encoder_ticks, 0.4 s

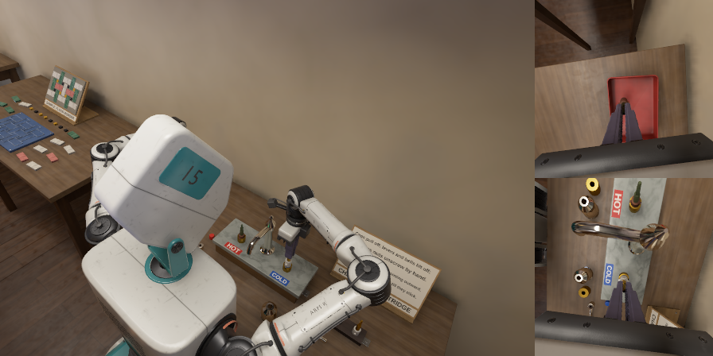R joints 114 26 -105 97 -70 84 -27, 451 -95 1001, 0 0 -100, 100 7 0, 7. L joints 104 62 -109 64 99 -87 -86, 507 526 934, 0 0 -100, 100 7 0, 7. Torso joints 352. Base. Camera -149 -398 1886, 62 44 -65, 63 -77 7
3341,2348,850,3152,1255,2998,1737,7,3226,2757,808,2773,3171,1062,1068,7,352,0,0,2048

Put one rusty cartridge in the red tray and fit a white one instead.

3321,2348,840,3161,1234,2977,1744,0,3199,2759,809,2776,3169,1089,1069,0,352,0,0,2048
